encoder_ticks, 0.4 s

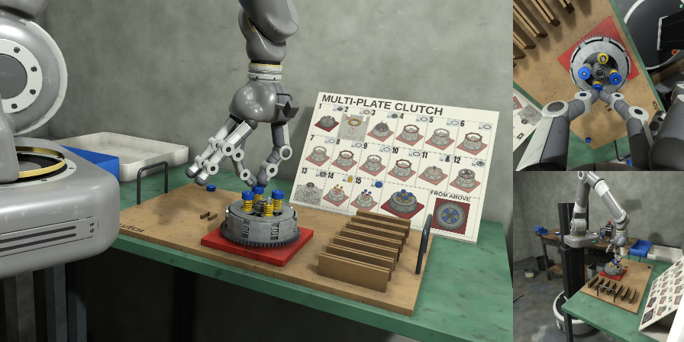R joints 10 18 21 121 -23 49 -161, 501 67 133, 0 0 -100, -97 25 0, 0, tips 0 -12 176, 30 122 159, 0 11 178, -30 118 163. Torso joints 782. Camera -69 -545 360, 66 71 -25, 74 -66 7
2164,2258,2289,3420,1787,2611,214,0,0,-12,176,30,122,159,0,11,178,-30,118,163,782

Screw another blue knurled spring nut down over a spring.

2088,2255,2207,3416,1826,2608,637,0,0,-3,172,30,109,168,0,-6,171,-30,109,169,781
